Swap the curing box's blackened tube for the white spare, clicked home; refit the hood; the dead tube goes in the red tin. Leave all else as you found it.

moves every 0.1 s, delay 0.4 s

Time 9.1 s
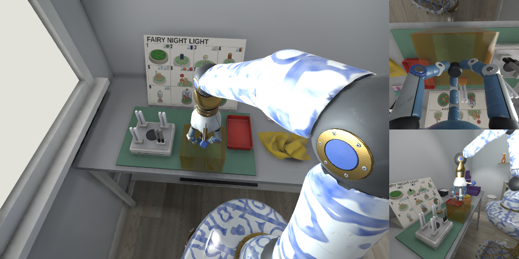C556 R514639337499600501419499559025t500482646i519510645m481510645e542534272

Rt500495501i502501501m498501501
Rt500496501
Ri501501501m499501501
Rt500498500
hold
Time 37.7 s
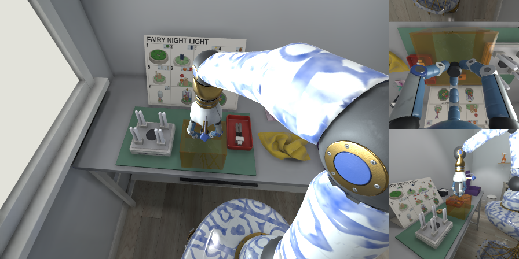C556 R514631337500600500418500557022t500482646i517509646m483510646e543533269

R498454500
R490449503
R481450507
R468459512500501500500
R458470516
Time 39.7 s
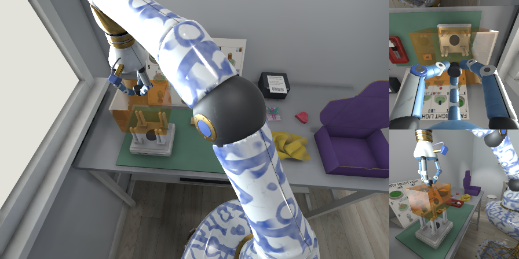C556 R464602356500600501419499559022t500482646i517510646m483510646e516552293

R498527499
R500534500
R500538500501500500500
R500538500
R500532499t500514494
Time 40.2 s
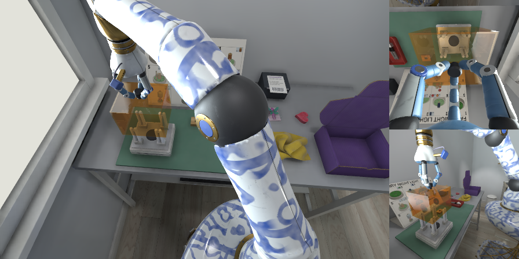C556 R464606356499600501419499558022t500482646i517510646m483510646e517551293

R500524500
R500515500
R501510500
R501507500
R500506500
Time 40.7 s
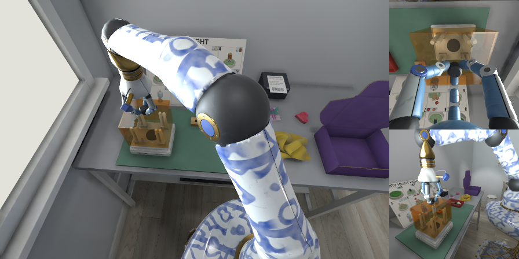C556 R464626356500600502418498558022t500482646i517510646m483510646e517551293

R500504500
hold
hold
Rt500507497i489494495m512494495
Rt500499500i499500500m501500500
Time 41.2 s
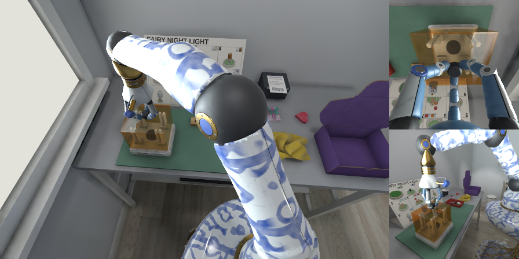C556 R464631356500600502418498558022t500482646i517510646m483510646e517552294

Ri501500500m499500500
R500501499t500499500i501501500m499501500
Rt500498500i501501500m499501500
Rt500497500i502501500m498501500
Rt500494500i505503499m495503499
Rt500494500
Ri503502500m497502500
hold
R501496500t500495500i505502500m496502500
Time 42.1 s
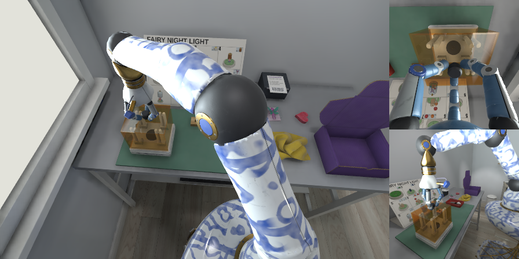C556 R464631356499600502418498558028t500479647i519511647m480511647e517552294

R501489500t500490500i509505500m492505500
R500479499t500485500i513507500m487507500
R500469498i510506500m490506500
R500463491
R499464479
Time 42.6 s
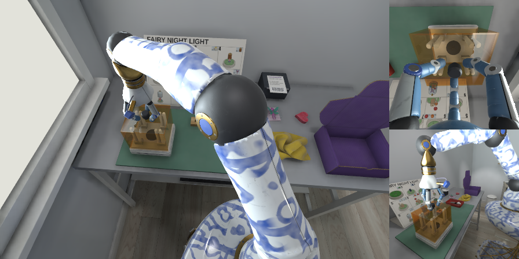C556 R464631356499600502418498558040t500472647i524514647m475514647e517552294

R498471470
R497482465
R498491470
R498496478
R499498488
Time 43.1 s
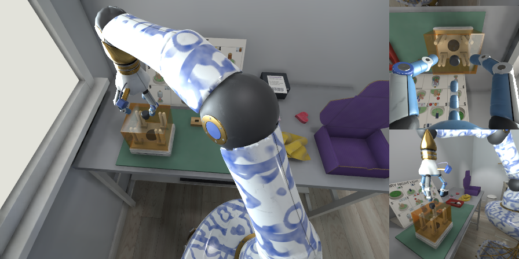C556 R464615352499600503419498558069t500457647i537521647m463521647e519548289

R500499495
hold
hold
hold
hold
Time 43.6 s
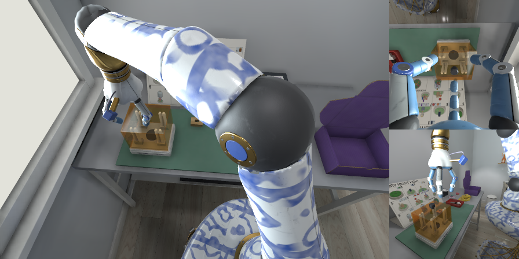C556 R462610339499600503419498558070t500457647i537521647m463522647e522542281

hold
hold
hold
hold
hold
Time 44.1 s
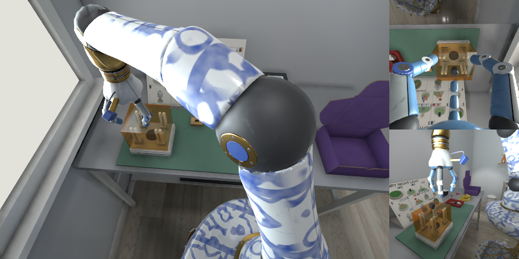C556 R462610338499600502419498558070t500457647i537521647m463522647e522542281

hold
hold
hold
hold
hold
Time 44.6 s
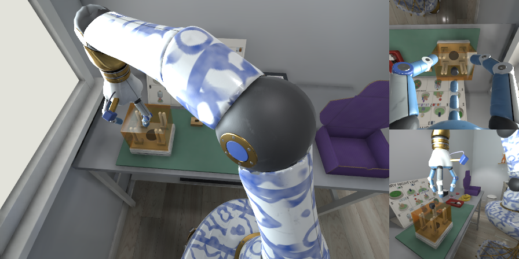C556 R462610339499600502419498558070t500457647i537521647m463522647e522542281

done
